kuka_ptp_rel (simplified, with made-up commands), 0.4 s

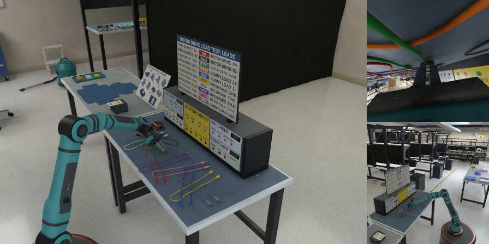R joints -20 21 97 -57 77 114, 832 82 16, 23 -78 -57, 96 29 0, 11. Camera -125 -1305 1070, 56 69 -46, 77 -64 -2

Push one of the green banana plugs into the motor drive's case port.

PTP_REL {A1 0.24, A2 -1.53, A3 -1.10, A4 -0.62, A5 -0.59, A6 -3.54}
GRIP(0.0)
